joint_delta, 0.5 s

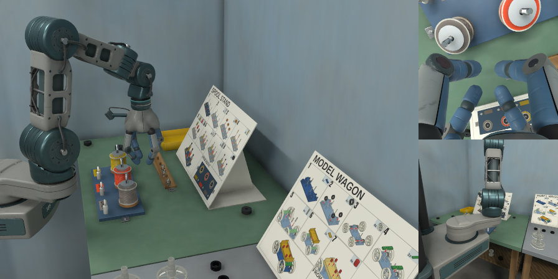R joints 19 -65 2 123 0 55 6, 425 161 946, 0 0 -100, 76 65 0, 32, tips 0 -26 157, 25 0 157, 0 26 157, -26 0 158. Torso joints 570. Base. Camera 579 -1131 1544, 3 92 -39, 100 -4 0

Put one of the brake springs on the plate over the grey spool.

R404616690366497441730499t500501500i500500500m500500500r500500500
